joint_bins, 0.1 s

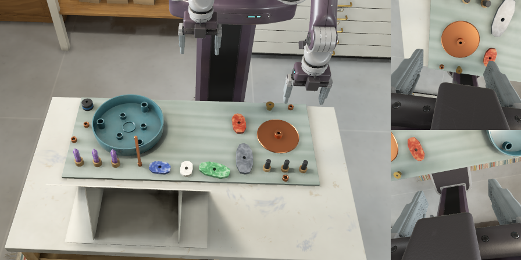R joints -16 7 13 123 0 37 16, 330 -108 1073, 0 0 -100, 0 -100 0, 94. L joints 2 29 18 91 0 42 -2, 468 204 1017, 0 0 -100, 0 -100 0, 94. Torso joints 769. Base. Camera 1348 -105 1972, -62 -1 -79, -3 100 2

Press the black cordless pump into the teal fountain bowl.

128 129 130 128 128 126 128 255 128 130 127 128 128 127 128 255 120 128 128 128
